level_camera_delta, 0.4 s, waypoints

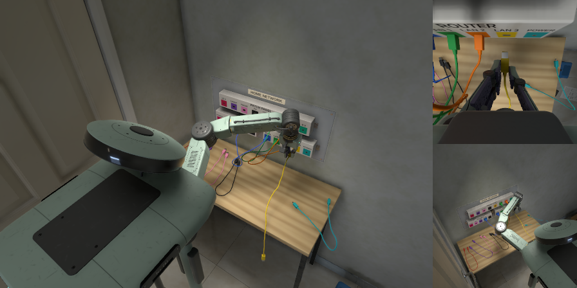R 287 916 981, 13 96 24, 81 3 -58, 15. Base. Camera 1123, -4 65 76, 100 6 0

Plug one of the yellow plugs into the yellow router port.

R512504514501501498485 B500500500
